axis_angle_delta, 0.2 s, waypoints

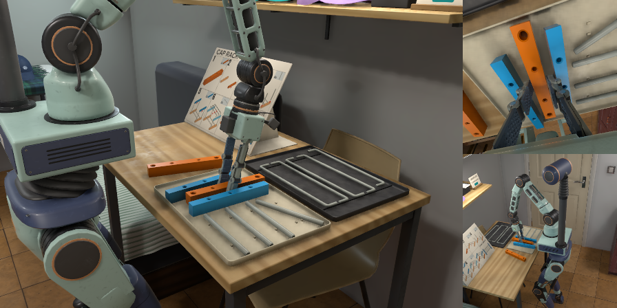R 340 -84 39, -26 2 -97, -7 -100 0, 32. Base. Camera -189 -873 498, 52 77 -37, 83 -56 0

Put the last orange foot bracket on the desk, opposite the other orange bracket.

position: 0.0 0.0 0.0; gripper: 0.1
base: 0.0 0.0 0.0
